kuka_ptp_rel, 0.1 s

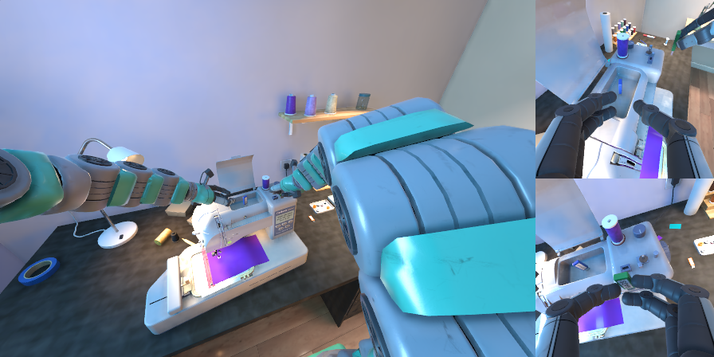R joints 17 -4 -10 33 66 13 37, 546 -237 354, 65 14 -75, -3 -98 -21, 6, tips 0 -13 130, 12 16 130, -12 3 129. L joints -11 3 12 29 41 12 -3, 580 -40 349, 36 -72 -59, -90 -44 0, 22, tips 0 20 145, 12 -19 146, -12 -19 146. Camera 36 -26 763, 81 -25 -53, -29 -96 0

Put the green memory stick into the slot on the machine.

R: PTP_REL {A1 -0.13, A2 0.00, A3 0.00, A4 0.02, A5 0.02, A6 -0.04, A7 0.04}
R: GRIP(0.0)
L: GRIP(22.8)
